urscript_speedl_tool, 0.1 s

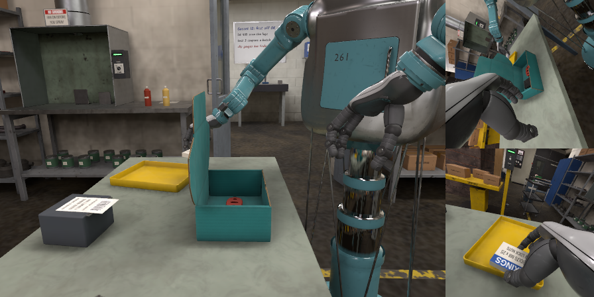R -103 263 1017, -23 89 -39, -91 -5 42, 29, tips 15 16 124, 15 75 126, 6 45 63. L 216 136 475, -34 93 -17, 45 0 -89, 60, tips 15 -10 125, 21 -84 125, 4 -85 125. Base. Camera 370, 0 25 97, 100 2 0

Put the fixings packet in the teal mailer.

speedl(in_tool([0.018, -0.225, -0.044, -0.25, 0.10, -0.31]), a=5) # right
rq_move(217) # right
set_thumb([0.000, 0.000, 0.000]) # right
set_index([0.000, 0.000, 0.000]) # right
set_middle([0.000, 0.000, 0.000]) # right
speedl(in_tool([0.000, 0.000, 0.000, 0.00, 0.00, 0.00]), a=5) # left
rq_move(96) # left
set_thumb([0.000, 0.000, 0.000]) # left
set_index([0.000, 0.000, 0.000]) # left
set_middle([0.000, 0.000, 0.000]) # left
set_base([0.000, 0.000, 0.00])
